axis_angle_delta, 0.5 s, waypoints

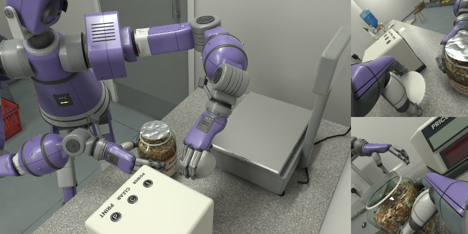R 344 282 78, -29 89 -35, 95 31 0, 96, tips 14 -17 121, 22 102 124, 4 102 125, -12 99 122. L 456 392 144, -1 1 -100, -62 79 1, 83, tips 15 -2 125, 21 -101 126, 4 -100 125, -12 -96 122. Camera 1013 260 735, -78 11 -62, 17 98 -4

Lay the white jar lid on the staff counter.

right position: 0.0 0.0 0.1; rotation: 0.97 0.16 0.19 0.2; gripper: 9.0; thumb: -0.1 3.0 0.4; index: -0.1 -3.4 0.1; middle: 0.0 -2.1 -0.1; ring: 0.0 -0.6 0.1
left position: 0.1 0.0 -10.8; rotation: -0.02 -0.02 -1.00 11.8; gripper: 6.8; thumb: 0.1 -3.7 -0.4; index: -0.1 1.9 0.3; middle: 0.1 1.4 0.0; ring: 0.0 0.0 0.0
